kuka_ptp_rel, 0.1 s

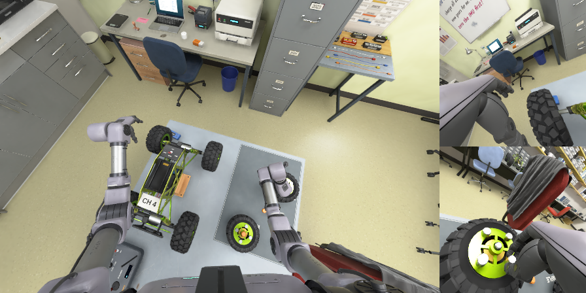R joints 0 1 71 -21 -100 144, 288 -370 860, 1 -1 -100, -79 -61 -1, 10, tips 14 32 124, 21 57 125, 5 58 125, -12 43 55, -28 40 51. L joints 21 22 82 23 -67 -3, 593 423 1073, 0 0 -100, -100 0 0, 96, tips 15 12 123, 26 -105 124, 5 -106 125, -16 -106 122, -40 -102 103. Torso joints 686. Base. Camera 216 -2 1773, 36 -1 -93, -4 -100 0

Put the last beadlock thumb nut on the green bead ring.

R: PTP_REL {A1 0.62, A2 0.50, A3 -0.46, A4 2.18, A5 -0.97, A6 2.77}
R: GRIP(0.0)
R: SET_thumb({thumb_x -0.7, thumb_y -5.0, thumb_z 1.0})
R: SET_index({index_x 0.0, index_y 3.5, index_z 1.0})
R: SET_middle({middle_x 0.0, middle_y 2.1, middle_z 0.5})
